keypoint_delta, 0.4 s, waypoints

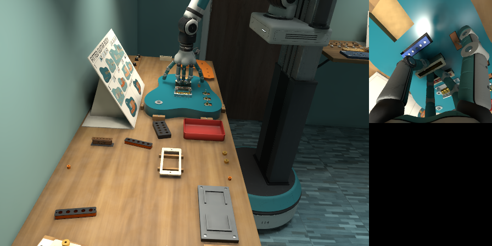R 35 535 1353, -1 100 1, 1 1 -100, 17, tips 0 -18 146, 89 -29 145, 10 13 146, -10 12 147, -89 -29 145. Base. Camera 600, 4 49 87, 100 -7 0

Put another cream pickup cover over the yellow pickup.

R500507500499499485499499515t500510495i500500500m500493497r500492497l500500500 B500500500
